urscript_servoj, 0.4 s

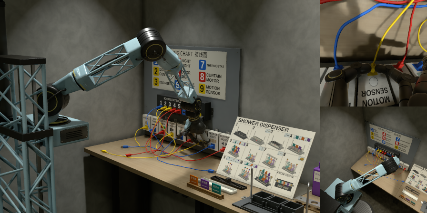R joints 47 58 38 96 -40 17 -81, 837 -204 71, 43 16 -89, -1 99 17, 7, tips 0 -18 157, 30 126 155, 0 13 160, -30 125 157. Torso joints 511. Base. Camera -884 -1632 700, 69 70 -18, 71 -70 0
servoj([0.8135, 1.0059, 0.6584, 1.6735, -0.6912, 0.3010, -1.4144])
rq_move(243)
set_thumb([0.000, -0.018, 0.157])
set_index([0.030, 0.126, 0.155])
set_middle([0.000, 0.013, 0.160])
set_ring([-0.030, 0.125, 0.157])
set_torso([0.511])
set_base([0.000, 0.000, 0.0000])

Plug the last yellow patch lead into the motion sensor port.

servoj([0.7967, 1.0029, 0.6455, 1.6629, -0.6834, 0.3091, -1.3932])
rq_move(245)
set_base([0.000, 0.000, 0.0001])
